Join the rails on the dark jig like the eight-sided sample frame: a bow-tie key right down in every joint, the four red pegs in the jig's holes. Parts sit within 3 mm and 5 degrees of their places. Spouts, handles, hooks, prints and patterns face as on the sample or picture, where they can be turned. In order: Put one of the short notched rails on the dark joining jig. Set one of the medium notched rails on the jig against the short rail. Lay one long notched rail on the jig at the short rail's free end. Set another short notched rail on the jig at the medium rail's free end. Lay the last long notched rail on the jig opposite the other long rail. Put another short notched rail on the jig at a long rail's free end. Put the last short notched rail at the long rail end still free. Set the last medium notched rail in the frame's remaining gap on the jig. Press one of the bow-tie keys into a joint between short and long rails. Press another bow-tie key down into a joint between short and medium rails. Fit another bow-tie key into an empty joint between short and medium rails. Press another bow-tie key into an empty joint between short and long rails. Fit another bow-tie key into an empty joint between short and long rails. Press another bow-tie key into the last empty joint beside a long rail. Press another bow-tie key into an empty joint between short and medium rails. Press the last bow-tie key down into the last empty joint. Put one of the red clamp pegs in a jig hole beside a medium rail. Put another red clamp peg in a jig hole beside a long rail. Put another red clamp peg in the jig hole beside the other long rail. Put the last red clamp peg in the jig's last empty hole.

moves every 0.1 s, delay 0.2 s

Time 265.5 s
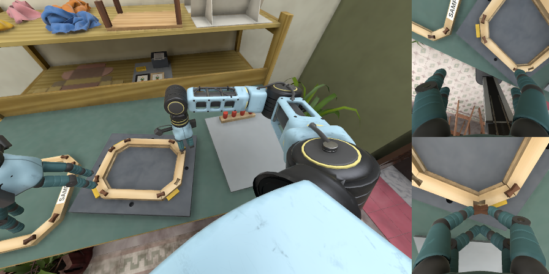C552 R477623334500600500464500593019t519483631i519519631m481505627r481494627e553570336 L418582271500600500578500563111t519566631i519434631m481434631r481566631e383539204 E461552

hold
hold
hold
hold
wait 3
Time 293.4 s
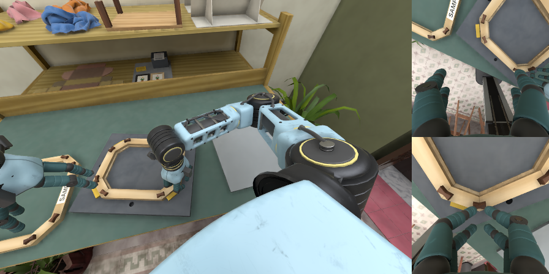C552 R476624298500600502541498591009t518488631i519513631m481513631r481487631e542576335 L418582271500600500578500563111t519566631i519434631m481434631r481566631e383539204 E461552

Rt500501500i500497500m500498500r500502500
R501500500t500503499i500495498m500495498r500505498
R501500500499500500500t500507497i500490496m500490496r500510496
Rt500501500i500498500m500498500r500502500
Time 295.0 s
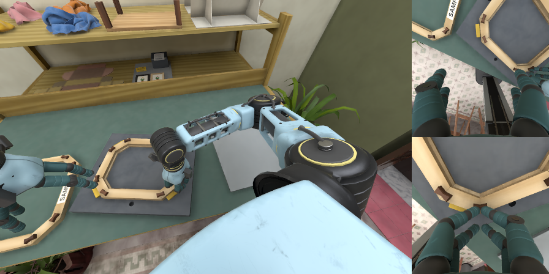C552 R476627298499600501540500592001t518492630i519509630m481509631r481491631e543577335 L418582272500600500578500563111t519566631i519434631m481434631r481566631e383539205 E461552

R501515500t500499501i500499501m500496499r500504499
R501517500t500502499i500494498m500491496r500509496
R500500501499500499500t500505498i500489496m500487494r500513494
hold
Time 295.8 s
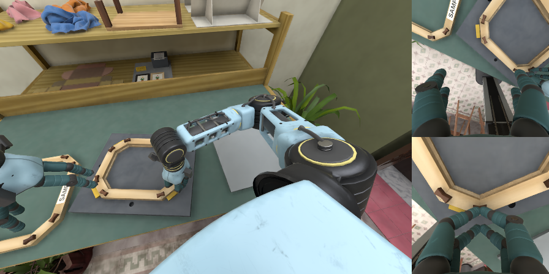C552 R476626298498600500540500592000t518494629i519506629m481506630r481494630e544577334 L418582271500600500578500563111t519566631i519434631m481434631r481566631e384539204 E461552

R501499498500500499500t500503499i500494497m500492496r500508496
R501494499i500495498m500494497r500506497
R501488499500500499500t500501500i500497499m500495498r500505498
R501481499t500497502i500504502m500504501r500496501
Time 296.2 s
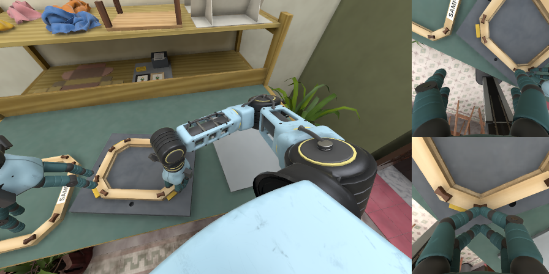C552 R476626298499600500540500592000t518494629i519506629m481506630r481494630e543577334 L418582271500600500578500563111t519566631i519434631m481434631r481566631e383539205 E461552

R501479499t500497502
R501485499r500497501
R501492500i500501501
hold
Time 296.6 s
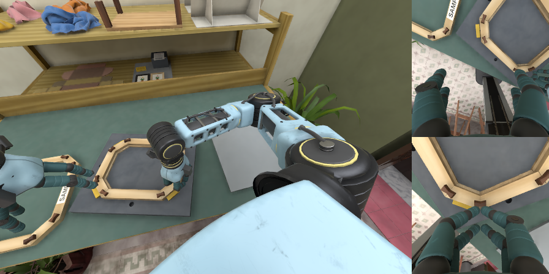C552 R476620298500600500540500592002t518491631i519509631m481509631r481491630e542575335 L418582271500600500578500563111t519566631i519434631m481434631r481566631e383539205 E461552

hold
R501496499
R501493499
R501492499
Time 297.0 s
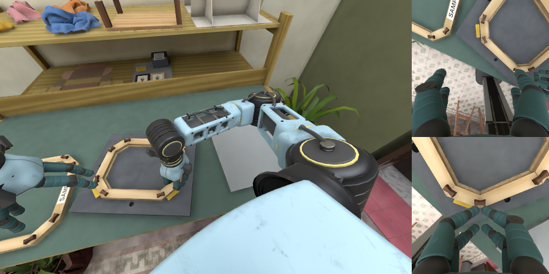C552 R476619298500600500540500592002t518491631i519510631m481510631r481490631e542575335 L418582271500600500578500563111t519566631i519434631m481434631r481566631e383539204 E461552

R500494499
hold
hold
hold
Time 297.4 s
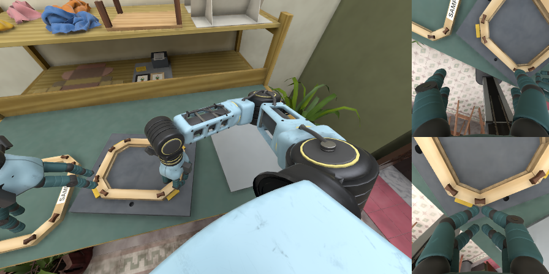C552 R476617298500600500540500592002t518491631i519510631m481510631r481490631e541574335 L418582271500600500578500563111t519566631i519434631m481434631r481566631e383539204 E461552

R503499504t500494500i500506500m500506500r500494500
R507499511t500486500i500513500m500513500r500487500
R515500525500499500500
R522501539
R529500549500498500500r500496500
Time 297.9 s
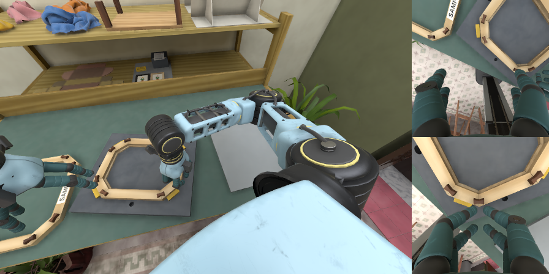C552 R477617300500600500540500592019t518482631i519517631m481517631r481483631e545573336 L418582271500600500578500563111t519566631i519434631m481434631r481566631e384539205 E461552

R533500554
R535500555501498500500i500501500
R536500555501498500500
R537500555501498500500
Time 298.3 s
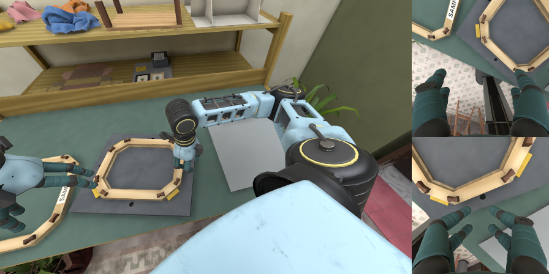C552 R486617317500600500538501592029t518477631i519522631m481522631r481477631e563568334 L418582271500600500578500563111t519566631i519434631m481434631r481566631e383539204 E461552

R539500554501498500500
R540500553501498499500
R541500552501498499500
R541499551500498500500
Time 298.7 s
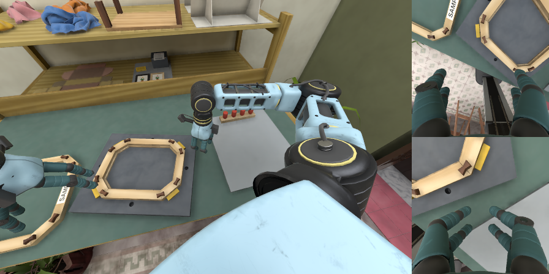C552 R499617336499600500536500593030t518477631i519523631m481523631r481477631e577562329 L418582271500600500578500563111t519566631i519434631m481434631r481566631e383539204 E461552

R543500550500498500500
R544500548501498500500
R546500548501498499500
R546499546501497499500
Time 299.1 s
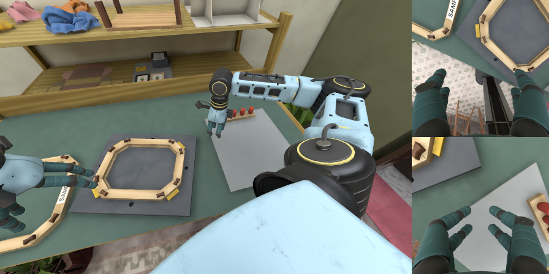C552 R513617354499600499534501594030t518477631i519523631m481523631r481477631e585557324 L418582271500600500578500563111t519566631i519434631m481434631r481566631e383539204 E461552

R548499545
R549500543501498500500
R550500542501498500500
R551500541501498500500
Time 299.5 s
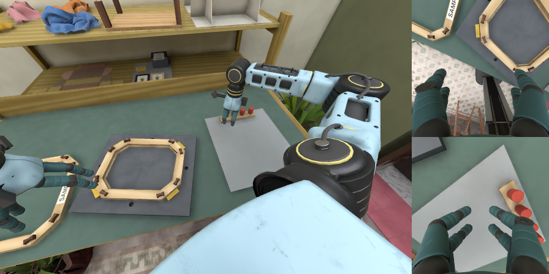C552 R529617371500600499531501595030t518477631i519523631m481523631r481477631e588555321 L418582271500600500578500563111t519566631i519434631m481434631r481566631e383539204 E461552

R552499539501497499500
R551500536
R548500532501498499500
R540500526501498499500
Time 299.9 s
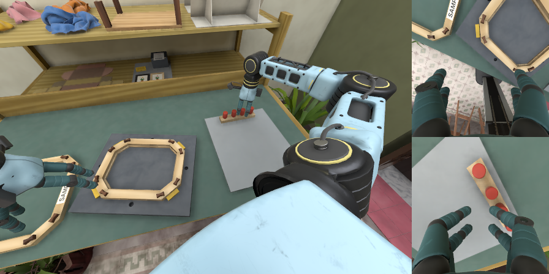C552 R547618386499600499528501596030t518477631i519523631m481523631r481477631e588555321 L418582271500600500578500563111t519566631i519434631m481434631r481566631e383539204 E461552

R531500519
R519499511
R510499505
hold
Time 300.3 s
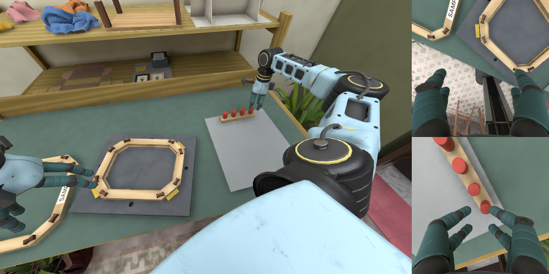C552 R561618395500600500526500596030t518477631i519523631m481523631r481477631e586556322 L418582271500600500578500563111t519566631i519434631m481434631r481566631e383539204 E461552

hold
hold
hold
hold
R499499498
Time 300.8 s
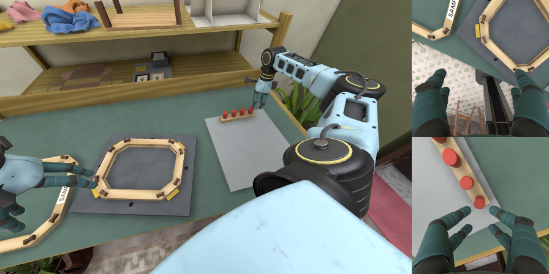C552 R562618396500600500526500597030t518477631i519523631m481523631r481477631e586556323 L418582271500600500578500563111t519566631i519434631m481434631r481566631e383539204 E461552

R499499497
R499499497
hold
hold
hold
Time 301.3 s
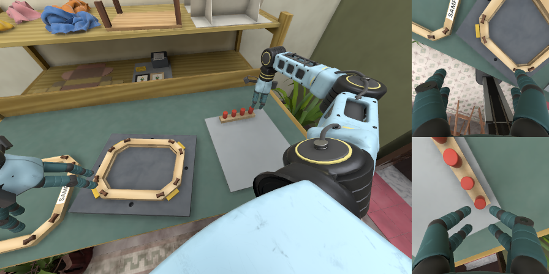C552 R562618395500600500526500596030t518477631i519523631m481523631r481477631e586556323 L418582271500600500578500563111t519566631i519434631m481434631r481566631e383539204 E461552

R499506498
R499513498
R500519498
R500520498
R500516499
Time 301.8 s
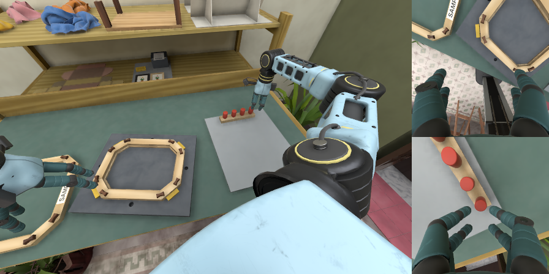C552 R562622395500600500526500597030t518477631i519523631m481523631r481477631e586557323 L418582271500600500578500563111t519566631i519434631m481434631r481566631e383539204 E461552

R500511498
hold
R500502498
hold
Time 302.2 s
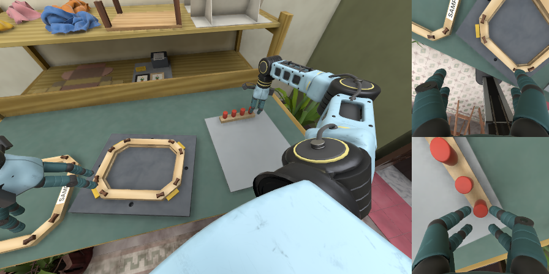C552 R562626395500600500526500596030t518477631i519523631m481523631r481477631e585558323 L418582271500600500578500563111t519566631i519434631m481434631r481566631e383539204 E461552

hold
hold
Rt500505500i500495500m500495500r500505500
hold
Rt500505500i500495500r500505500
